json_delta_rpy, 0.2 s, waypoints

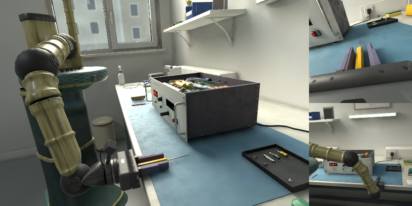R 629 -157 11, 70 71 -1, 71 -70 0, 33. Camera 855 -537 307, -51 82 -27, 86 51 -8

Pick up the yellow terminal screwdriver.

{"arm": {"position": {"x": -0.8, "y": 0.5, "z": 0.2}}}
